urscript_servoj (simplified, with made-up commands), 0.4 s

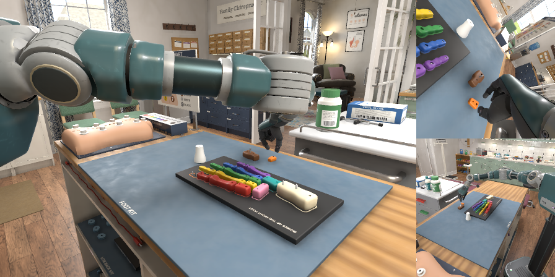R joints 30 81 -39 63 120 -53 -82, 495 -598 59, 17 -20 -97, 75 66 0, 11, tips 15 28 124, 16 65 125, 7 43 74, -10 40 66, -21 39 59. Torso joints 721. Base. Camera -339 -373 362, 95 0 -30, -1 -100 -4
servoj([0.5294, 1.4202, -0.6792, 1.1026, 2.0968, -0.9278, -1.4304])
rq_move(226)
set_thumb([0.015, 0.028, 0.124])
set_index([0.016, 0.065, 0.125])
set_middle([0.007, 0.043, 0.074])
set_ring([-0.010, 0.040, 0.066])
set_little([-0.021, 0.039, 0.059])
set_torso([0.721])
set_base([0.000, 0.000, 0.0000])

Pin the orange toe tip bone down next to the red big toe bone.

rq_move(199)
set_thumb([0.015, 0.021, 0.124])
set_index([0.015, 0.073, 0.125])
